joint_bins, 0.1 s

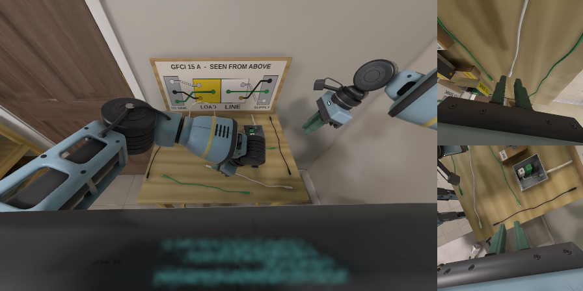R joints 100 65 -87 99 104 -77 -45, 472 -324 184, 6 33 -94, 98 -21 -1, 18. L joints 95 -7 -111 84 70 -102 -16, 412 1 50, 28 51 -82, -92 38 -8, 18. Torso joints 499. Base. Head -1 52. Camera 113 -2 557, 61 -1 -79, -2 -100 0

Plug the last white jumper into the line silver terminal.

128 128 128 128 128 128 128 41 126 124 126 121 130 124 123 42 128 128 128 128 128 128
